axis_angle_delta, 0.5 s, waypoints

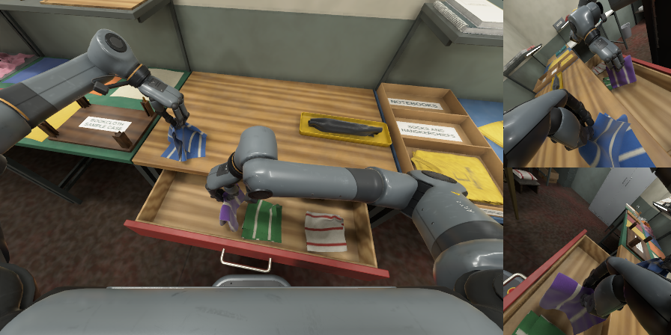R 365 68 814, -2 -12 -99, 16 98 -12, 0, tips 18 42 121, 24 58 124, 6 56 123, -14 42 56. L 578 237 897, 0 0 -100, 18 98 0, 0, tips 17 -43 121, 24 -58 124, 6 -54 123, -14 -42 56. Base. Head 0 55. Camera 122 0 1305, 57 0 -82, 0 -100 0

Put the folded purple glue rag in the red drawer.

right position: 0.0 0.3 -3.6; rotation: -0.93 0.13 0.34 13.6; thumb: 0.1 1.2 -0.5; index: -0.1 -0.8 -0.3; middle: 0.0 -0.5 -0.2; ring: 0.0 0.0 0.0
left position: 0.0 0.0 0.0; thumb: 0.2 -1.1 -0.4; index: -0.1 0.8 -0.3; middle: 0.0 0.5 -0.3; ring: 0.0 0.0 0.1
